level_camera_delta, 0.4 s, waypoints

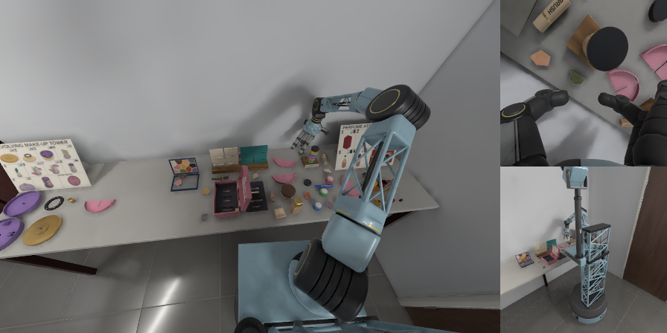R 382 776 838, -7 100 -2, -71 -6 -70, 48, tips 0 -37 158, 30 125 157, 0 35 160, -30 125 157. Base. Camera 1703, 0 78 63, 100 0 0

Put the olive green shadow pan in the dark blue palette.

R495593523498494510501t500500500i500499501m500500500r500500500
